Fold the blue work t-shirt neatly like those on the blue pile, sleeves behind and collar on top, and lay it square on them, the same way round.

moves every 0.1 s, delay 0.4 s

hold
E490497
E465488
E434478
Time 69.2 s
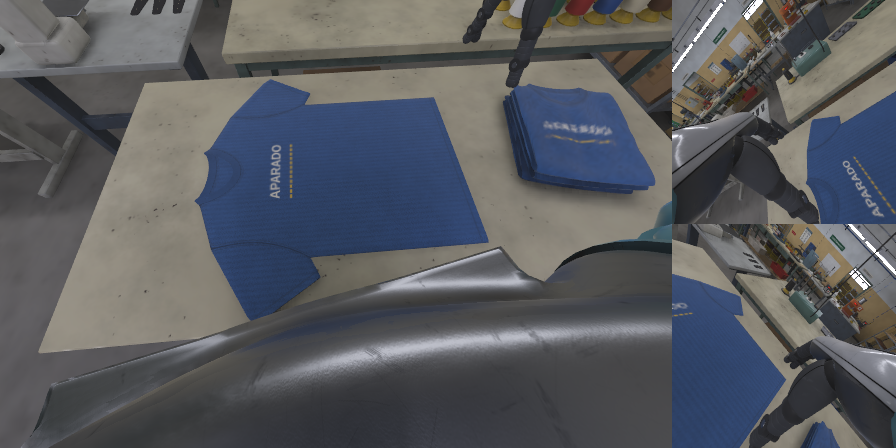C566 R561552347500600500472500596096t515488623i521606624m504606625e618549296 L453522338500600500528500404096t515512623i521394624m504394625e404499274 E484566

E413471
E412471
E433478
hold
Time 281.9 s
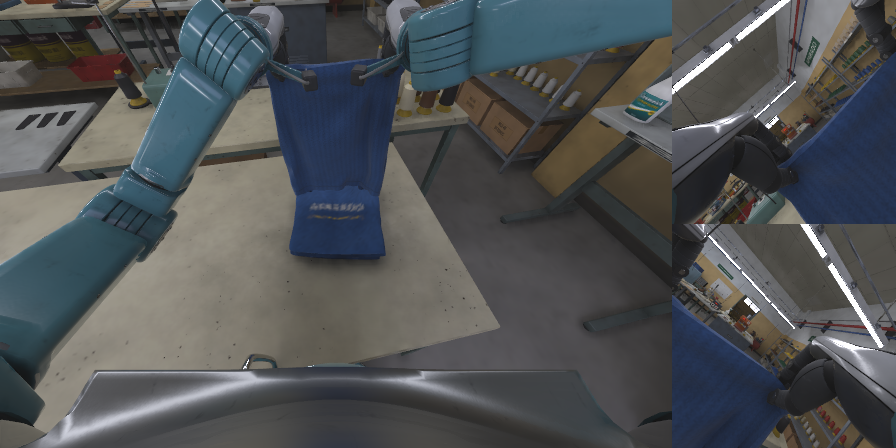C554 R525540375500576565500435576003t516532625i522549625m507550626e588498293 L475541375500577564500564423003t512469624i521453625m505450627e424567300 E500554

hold
hold
hold
hold
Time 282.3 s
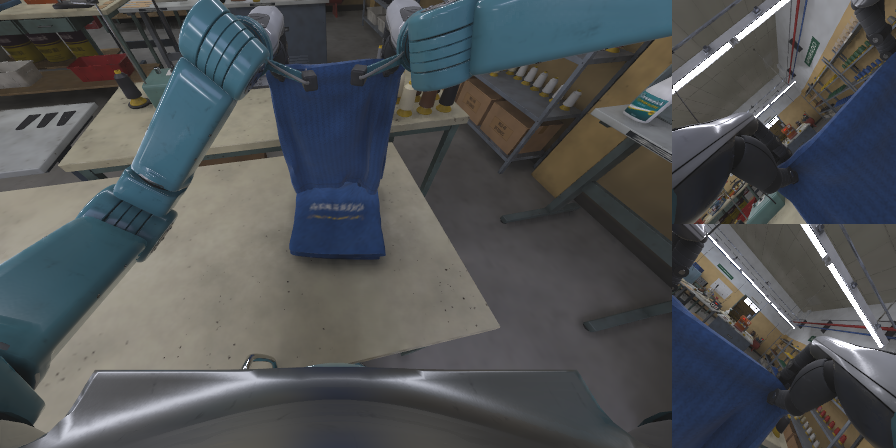C554 R525540375500576565500435576003t516532625i522549625m507550626e588498293 L475541375500577564500564423003t512469624i521453625m505450627e424567300 E500554

hold
hold
hold
hold
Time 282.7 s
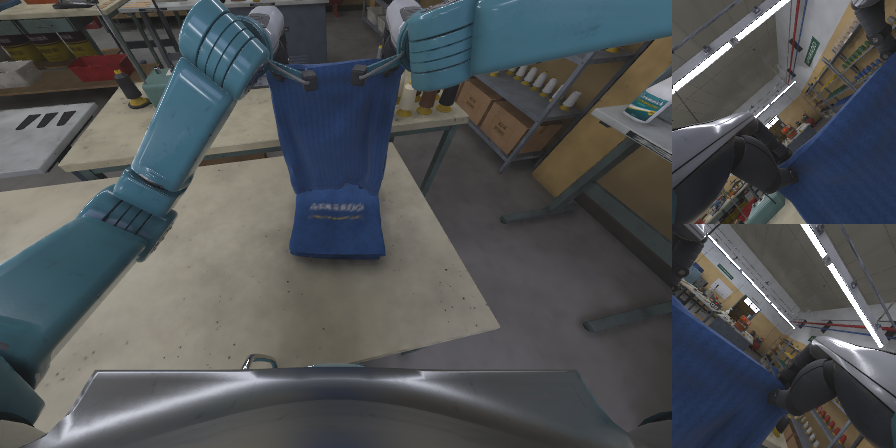C554 R525540375500576565500435576003t516532625i522549625m507550626e588498293 L475541375500577564500564423003t512469624i521453625m505450627e424567300 E500554

hold
hold
hold
hold
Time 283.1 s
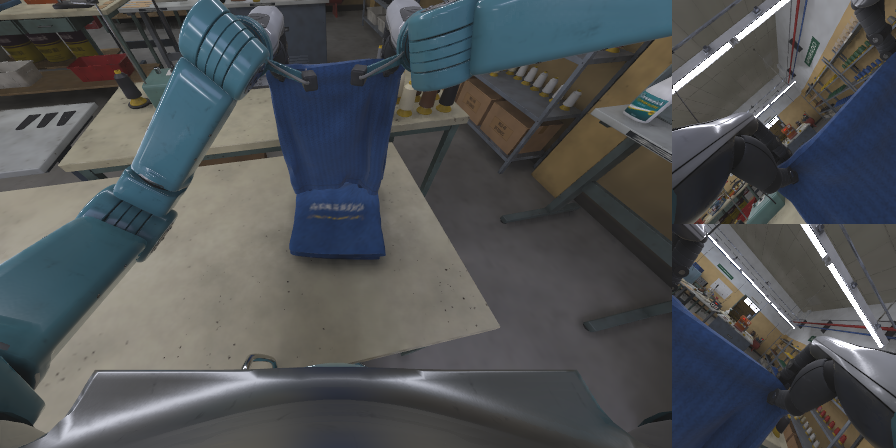C554 R525540375500576565500435576003t516532625i522549625m507550626e588498293 L475541375500577564500564423003t512469624i521453625m505450627e424567300 E500554

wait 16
R500500503 L500500503
R500500506501500500500 L500500506501500500500
R501500509 L501500509502500500500
R501500511502500500500 L501500512502500500500
R501500515503500500500 L501500516502500500500
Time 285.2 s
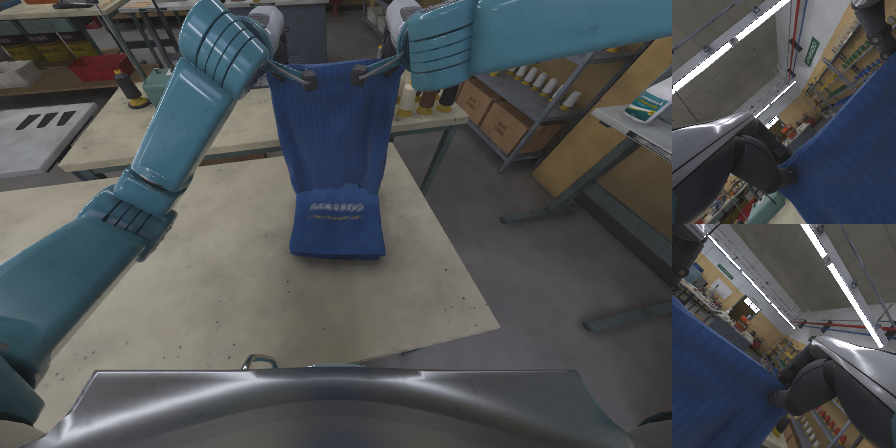C554 R525540375500576565500435576003t516532625i522549625m507550626e588498293 L475541375500577564500564423003t512469624i521453625m505450627e424567300 E500554

R501501517503500500500 L501501518503501500500
R501501518503500500500 L501501519503501500500
R501502518503500500500e494505505 L501501519503500500500
R501501518503500500500 L501501518503500500500
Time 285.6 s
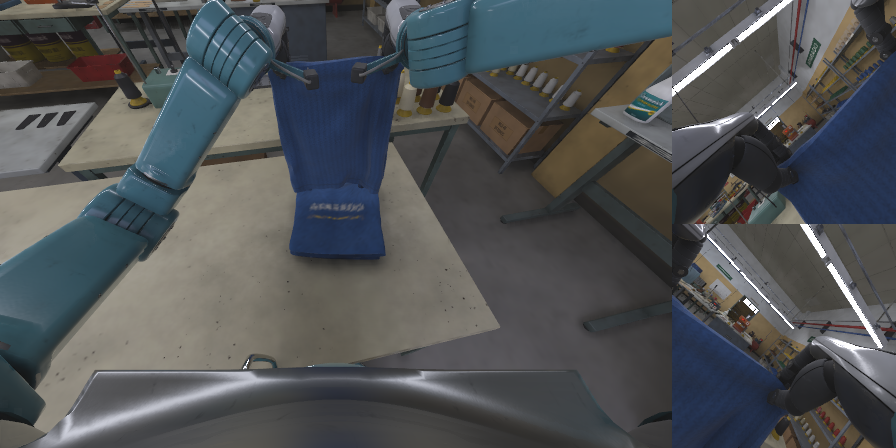C554 R526540379501575566500434575003t516532625i522549625m507550626e587500294 L475542379500576566500566424003t512469624i521453625m505450627e424566300 E500554

R501501518503500500500 L501502518503500500500
R501501518 L501502519503500500500
R501501518503500500500 L501502519503500500500
R500502518503500500500 L501502518503501500500
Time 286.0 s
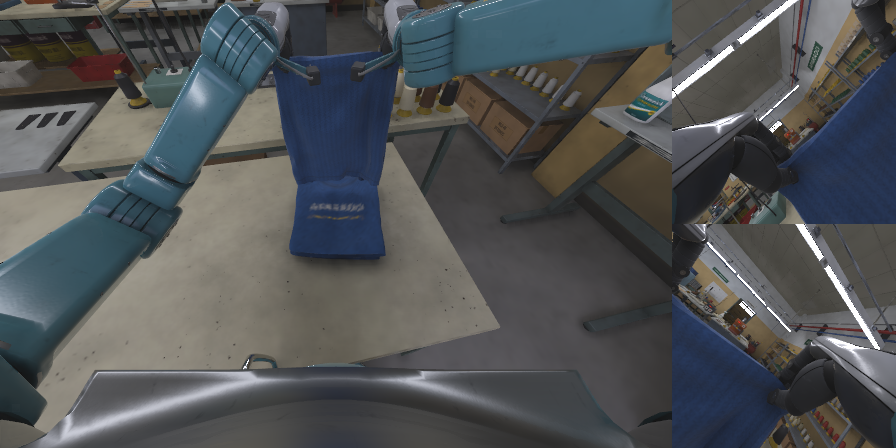C554 R526540387501573569500431573003t516532625i522549625m507550626e585503297 L476542387500573568499568427003t512469624i521453625m505450627e426565301 E500554

R500502518503501500500e490506505 L500502518504501499500
R501502518503500500500 L500502518504500499500
R501502518503500500500 L500502518503500500500
R501502519504500500500 L501502519504500500500
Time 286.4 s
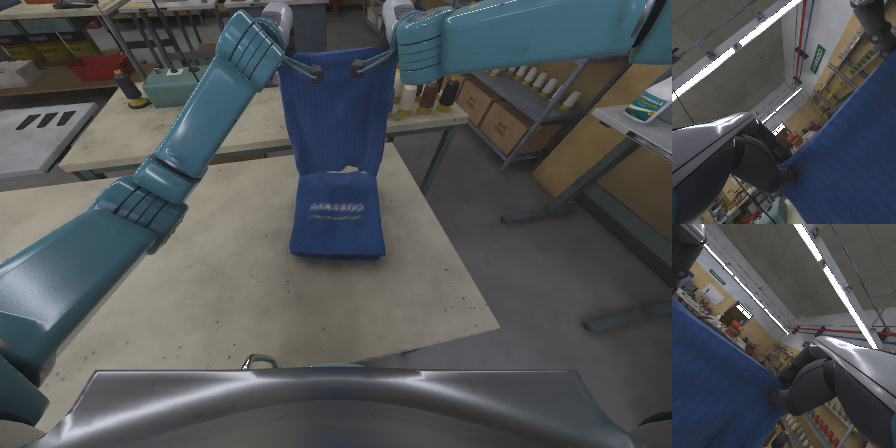C554 R526541395501570571500429570003t516532625i522549625m507550626e582506300 L476543396500570571499571430003t512469624i521453625m505450627e429564302 E500554

R500502521505500500500 L501503521504500500500
R500504522505500500500 L500504522505500500500
R500505522505500500500 L500504522505500500500
R501505521505500500500 L500505521505500500500
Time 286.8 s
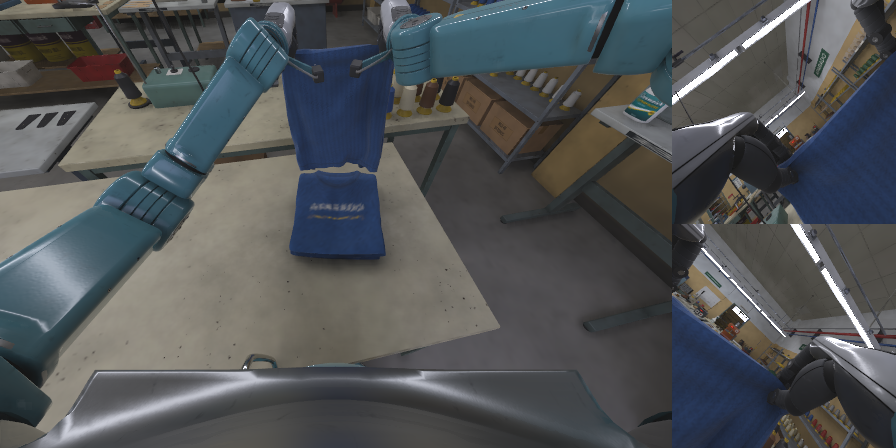C554 R527542403501567574501426567003t516532625i522549625m507550626e578510302 L476543404501567574499574433003t512469624i521453625m505450627e432563303 E500554

R500505519505500500500 L500505519505500500500
R500506516505500500500 L500507516505500500500
R500508512505500500500 L500508512504500500500
R500511508 L500511508503500500500
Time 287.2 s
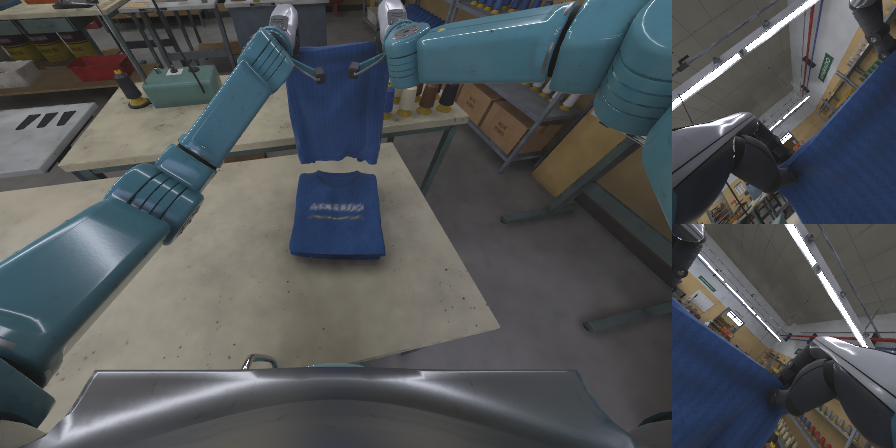C554 R527543412502562578501422562003t516532625i522549625m507550626e573517305 L477545413501562578499578438003t512469624i521453625m505450627e436561304 E500554

R501513505 L500513504
R500514503501500500500 L500515502
R500514501 L500514501
R500512500 L500512501
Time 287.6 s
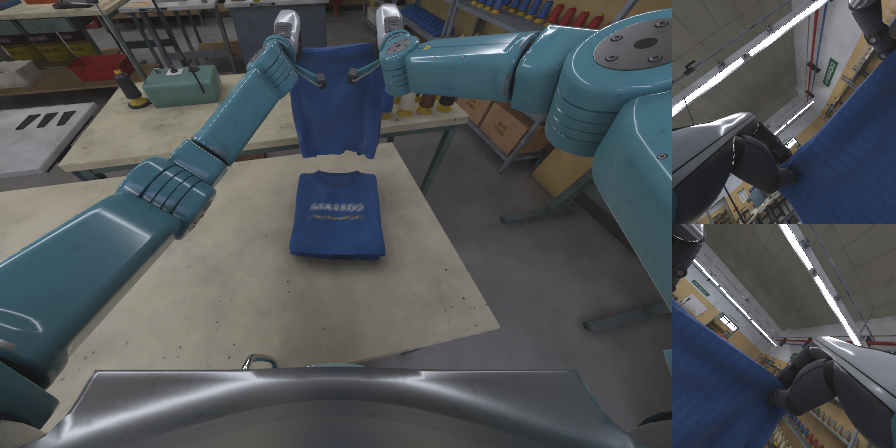C554 R527546420502557582501418557003t516532625i522549625m507550626e567524308 L477548421501557582499582443003t512469624i521453625m505450627e442559305 E500554

R500508500 L500509500
R500505500 L500505500e497500500
Le497499501
hold
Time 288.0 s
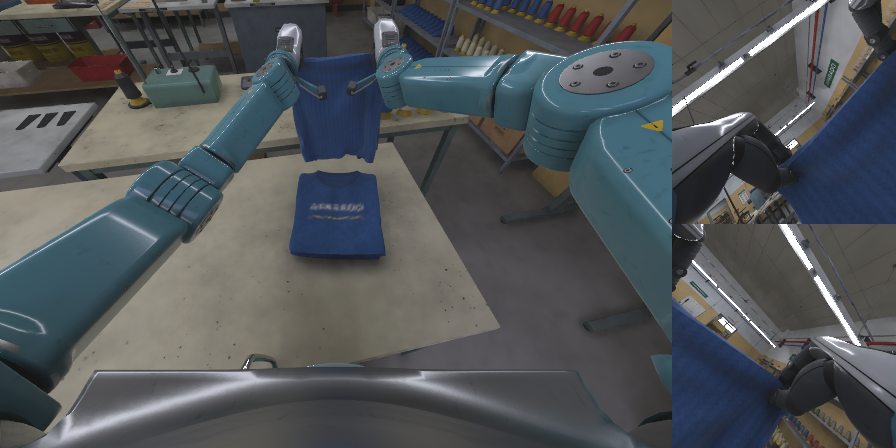C554 R527552421502556583501417556003t516532625i522549625m507550626e565530308 L477554422501556583499583444003t512469624i521453625m505450627e444560304 E500554

hold
hold
hold
hold
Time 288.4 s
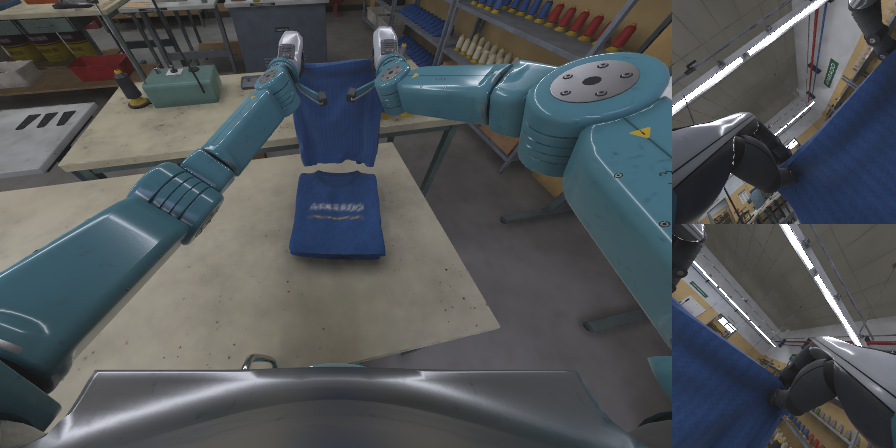C554 R527554421502556583501417556003t516532625i522549625m507550626e565531308 L477556422501556583499583444003t512469624i521453625m505450627e443561304 E500554

hold
hold
hold
hold
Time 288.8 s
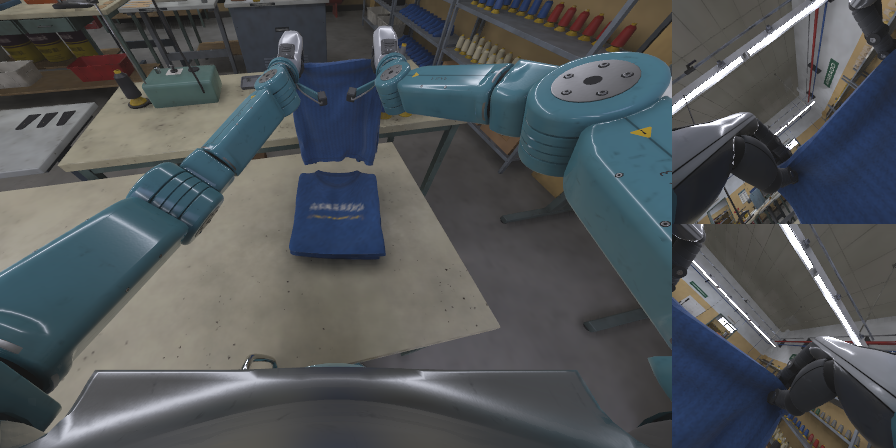C554 R527554421502556583501417556003t516532625i522549625m507550626e565531308 L477556422501556583499583444003t512469624i521453625m505450627e443561304 E500554

hold
hold
hold
hold
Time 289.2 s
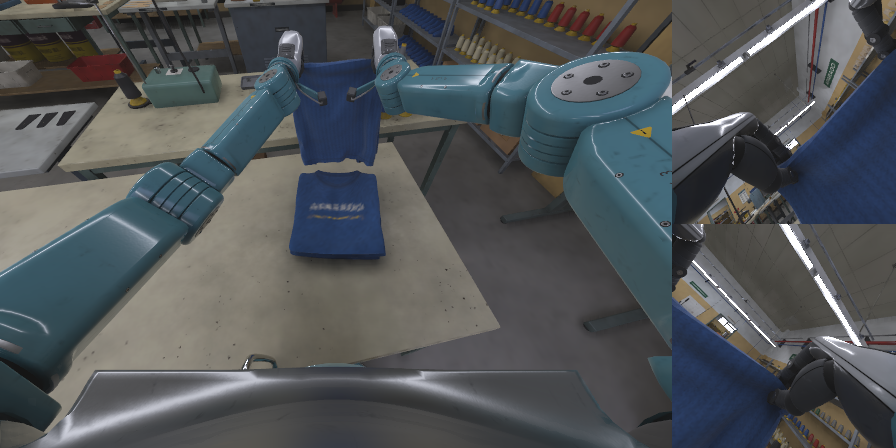C554 R527554421502556583501417556003t516532625i522549625m507550626e565531308 L477556422501556583499583444003t512469624i521453625m505450627e443561304 E500554

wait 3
R500501498 L499501498
R500503496 L499503495
R499506493 L499506492
R499507490500499500500 L499507490
R499508487 L499507488
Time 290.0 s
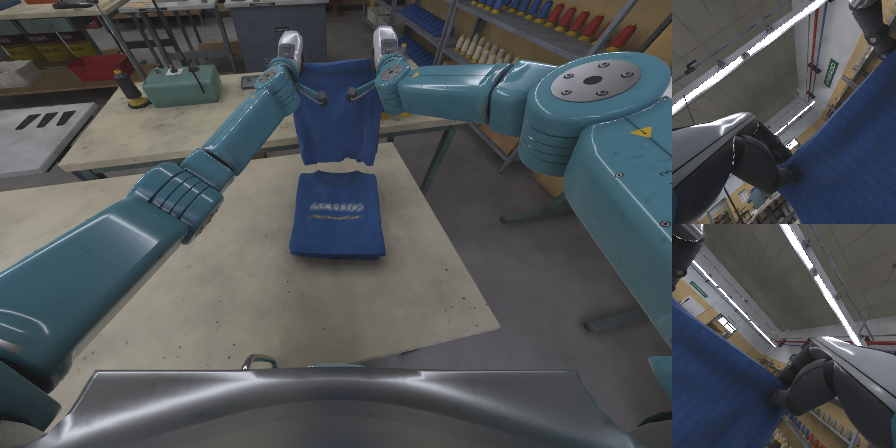C554 R527554421502556583501417556003t516532625i522549625m507550626e565531308 L477556422501556583499583444003t512469624i521453625m505450627e443561304 E500554

R500507486 L499508486
R499507484 L500507484501501500500
R500506483 L499506483
R500505483 L500505483
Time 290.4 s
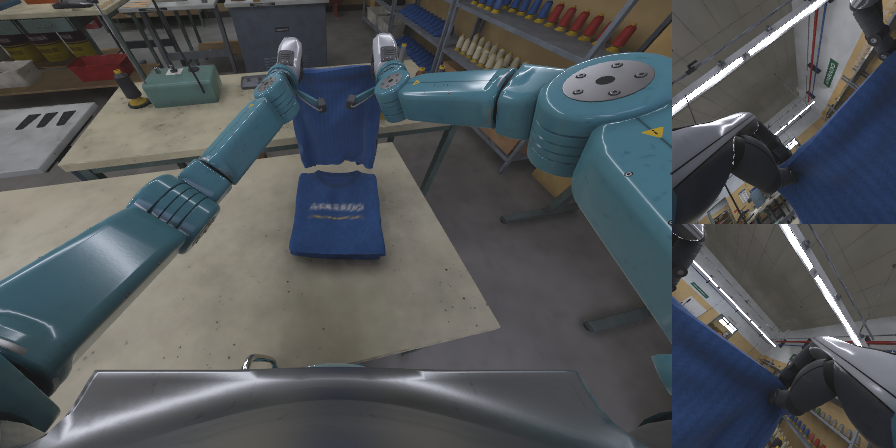C554 R527557418501556583501417556003t516532625i522549625m507550626e568531308 L476558419501556583499583444003t512469624i521453625m505450627e441565303 E500554

R500506483e509495498 L500506483
R500507484 L500507483
R499508484 L499508484
R500509484 L500509485
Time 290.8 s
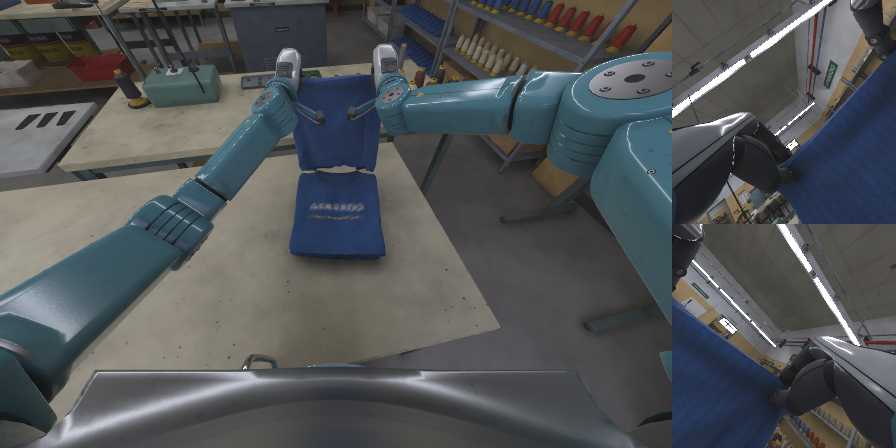C554 R527559411501556583501417556003t516532625i522549625m507550626e574531307 L476561412502555583499583445003t512469624i521453625m505450627e436572299 E500554

R500509485 L500509485
R500510485 L500509485e492509492
R500510486 L500510486
R500511486 L500511487
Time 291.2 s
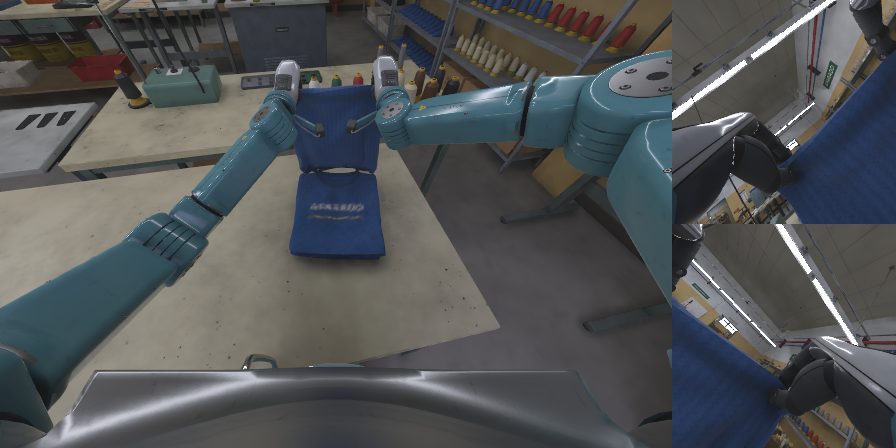C554 R526563404501556583500417556003t516532625i522549625m507550626e578530307 L476564405502555583499583445003t512469624i521453625m505450627e432578295 E500554

R500511486 L499511487
R500511487e503502499 L499511487
R500511487 L500511487
R499512487 L500512487
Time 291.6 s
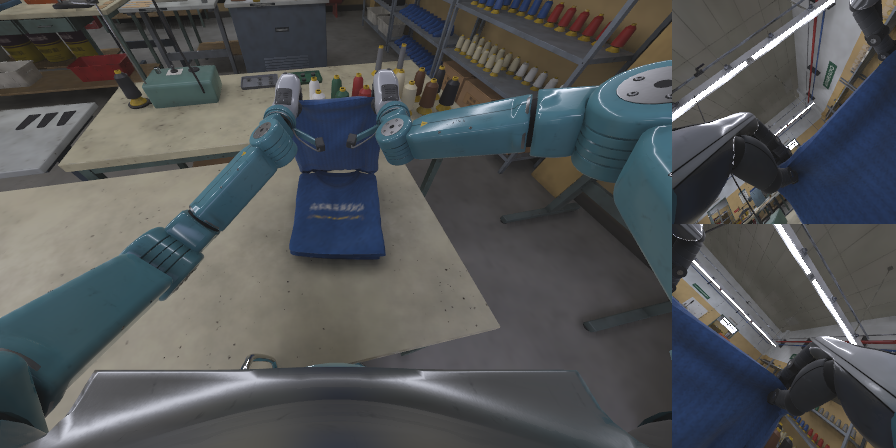C554 R526567398501556583501417556003t516532625i522549625m507550626e581531306 L476569398502555583499583445003t512469624i521453625m505450627e429582292 E500554

R500513487 L500512487
R500512487 L500512488
R500512488 L499512488
R499513488e500505500 L500513488
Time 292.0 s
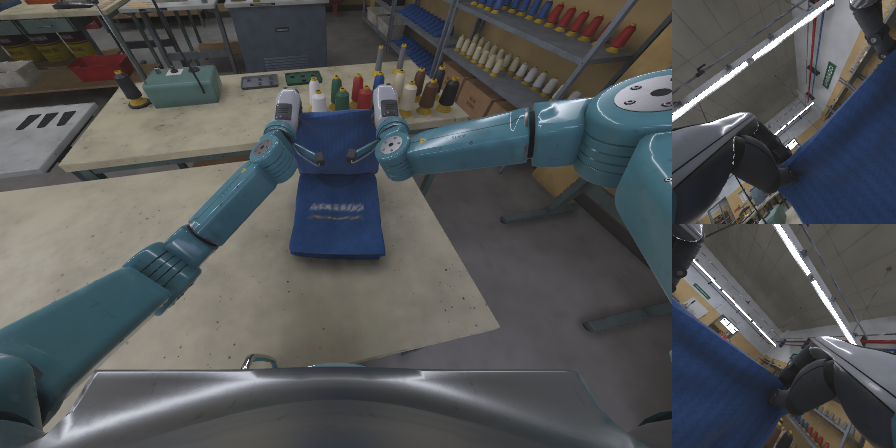C554 R526572392501556583501417556003t516532625i522549625m507550626e582533306 L476574393502555583499583445003t512469624i521453625m505450627e428587287 E500554

R500513488e500505500 L500513488
R500513487e500506500 L500513488
R500514488 L500513488
R500513488 L500513488
